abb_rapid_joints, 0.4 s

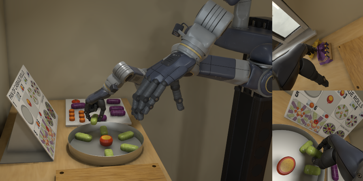R joints 47 56 -75 101 23 -94 63, 534 -235 96, -1 0 -100, 89 -45 -1, 12, tips 15 28 124, 15 65 125, 7 45 63, -10 42 56, -22 41 51. L joints -7 105 62 66 -60 -101 -51, 581 379 386, 0 0 -100, -100 0 0, 96, tips 15 12 123, 21 -106 124, 4 -106 125, -13 -107 122, -28 -104 102. Torso joints 550. Base. Camera 945 1009 675, -41 -85 -32, -91 42 5
T_ROB_R: MoveAbsJ [47.4,55.8,-74.6,101.3,23.2,-93.8,63.2], vmax, fine, tool0;
T_ROB_R: g_MoveTo 12.1;
T_ROB_R: Set_thumb [15.4,27.9,124.0];
T_ROB_R: Set_index [15.0,65.1,124.5];
T_ROB_R: Set_middle [6.8,44.9,63.1];
T_ROB_R: Set_ring [-9.7,42.2,56.2];
T_ROB_R: Set_little [-21.8,41.5,50.7];
T_ROB_L: MoveAbsJ [-7.2,104.9,61.6,66.2,-60.0,-101.0,-51.1], vmax, fine, tool0;
T_ROB_L: g_MoveTo 96.0;
T_ROB_L: Set_thumb [15.1,12.0,123.1];
T_ROB_L: Set_index [21.1,-105.7,124.2];
T_ROB_L: Set_middle [4.0,-106.2,125.3];
T_ROB_L: Set_ring [-12.5,-106.9,121.5];
T_ROB_L: Set_little [-28.1,-104.4,102.2];
Set_torso [550.4];
Set_base [0.0,0.0,0.0];

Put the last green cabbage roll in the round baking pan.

T_ROB_R: MoveAbsJ [14.3,62.7,-64.4,72.1,17.3,-109.5,94.4], vmax, fine, tool0;
T_ROB_R: g_MoveTo 0.4;
T_ROB_R: Set_thumb [16.2,37.3,121.9];
T_ROB_R: Set_index [16.3,56.1,122.1];
T_ROB_R: Set_middle [6.8,45.0,63.1];
T_ROB_R: Set_ring [-10.1,41.7,56.9];
T_ROB_R: Set_little [-21.4,41.5,50.6];
T_ROB_L: MoveAbsJ [-7.2,105.0,61.5,66.4,-60.0,-101.1,-51.2], vmax, fine, tool0;
